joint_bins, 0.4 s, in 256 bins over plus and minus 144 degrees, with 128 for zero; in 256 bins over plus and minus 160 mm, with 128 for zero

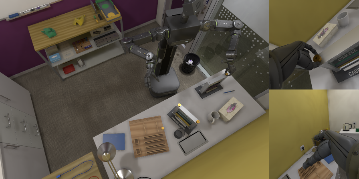R joints 90 85 -72 119 37 -60 118, 562 -402 1296, 80 28 -53, 47 -84 27, 81, tips 13 -10 103, 18 89 104, 3 90 105, -11 90 102, -24 88 86. L joints 37 83 -52 119 44 -59 64, 467 389 988, 0 0 -100, -96 -29 0, 9, tips 12 -24 104, 20 -54 105, 5 -37 58, -8 -34 53, -18 -33 48. Torso joints 803. Base. Camera 1046 -633 2291, -43 8 -90, 22 98 -2

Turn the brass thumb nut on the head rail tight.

128 128 128 128 128 128 128 255 128 128 128 128 128 128 128 128 128 128 128 128 128 128 128 129 129 128 118 164 139 70 0 131 118 120 130 138 119 128 128 126 128 128 126 129 128 126 128 128 128 128
